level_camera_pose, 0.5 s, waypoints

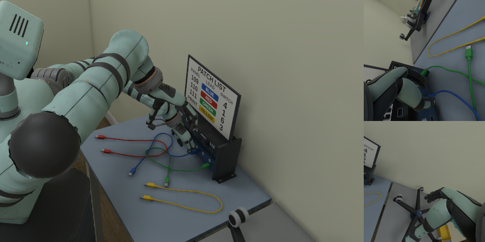R 13 515 663, 0 100 0, 100 0 -4, 81, tips 13 -10 103, 18 89 104, 3 90 105. L 85 950 1074, 19 96 22, -75 -1 67, 29, tips 13 -19 104, 19 -60 105, 6 -60 105. Base. Camera 1824, 5 61 79, 100 -8 0
R503629416500600500600500496081t500500500i500500500m500500500 L521737519519596522425499567029t500500500i500500500m500500500 B500500500

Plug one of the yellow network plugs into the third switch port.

R504629416 L513737510501596528400500505030m499500500
